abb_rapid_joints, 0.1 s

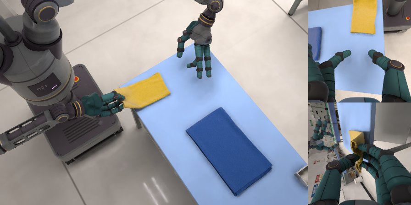R joints 51 109 48 123 41 -29 7, 413 305 862, 8 86 -50, -4 -50 -87, 2, tips 0 -12 230, 37 7 232, 0 19 236, -37 9 232. L joints 94 70 70 64 134 -84 138, 429 735 916, 14 -57 -81, -99 0 -17, 65, tips 0 48 232, 37 -164 206, 0 -45 235, -37 -164 206. Torso joints 212. Camera 1093 176 2396, -34 17 -93, 54 84 -5
T_ROB_R: MoveAbsJ [50.8,109.0,47.6,123.2,41.0,-29.2,6.8], vmax, fine, tool0;
T_ROB_R: g_MoveTo 2.4;
T_ROB_R: Set_thumb [0.0,-12.0,229.7];
T_ROB_R: Set_index [36.8,7.4,232.3];
T_ROB_R: Set_middle [0.0,18.6,235.6];
T_ROB_R: Set_ring [-36.8,8.6,231.8];
T_ROB_L: MoveAbsJ [93.7,69.7,69.5,64.0,134.5,-84.1,138.1], vmax, fine, tool0;
T_ROB_L: g_MoveTo 64.9;
T_ROB_L: Set_thumb [0.0,48.1,232.2];
T_ROB_L: Set_index [36.8,-163.7,206.4];
T_ROB_L: Set_middle [0.0,-45.1,234.5];
T_ROB_L: Set_ring [-36.8,-164.5,206.5];
Set_torso [212.0];

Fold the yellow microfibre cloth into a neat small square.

T_ROB_R: MoveAbsJ [45.0,106.1,50.2,125.3,40.8,-36.1,14.0], vmax, fine, tool0;
T_ROB_R: g_MoveTo 0.0;
T_ROB_R: Set_thumb [0.0,-4.4,225.9];
T_ROB_R: Set_index [36.9,7.4,232.0];
T_ROB_R: Set_middle [0.0,7.8,231.8];
T_ROB_R: Set_ring [-36.9,8.6,231.5];
T_ROB_L: MoveAbsJ [93.7,69.8,69.5,63.9,134.5,-84.1,138.1], vmax, fine, tool0;
T_ROB_L: g_MoveTo 64.7;
T_ROB_L: Set_thumb [0.0,47.7,232.1];
T_ROB_L: Set_index [36.9,-164.0,206.1];
T_ROB_L: Set_middle [0.0,-44.4,234.4];
T_ROB_L: Set_ring [-36.9,-165.0,205.4];
Set_torso [213.1];
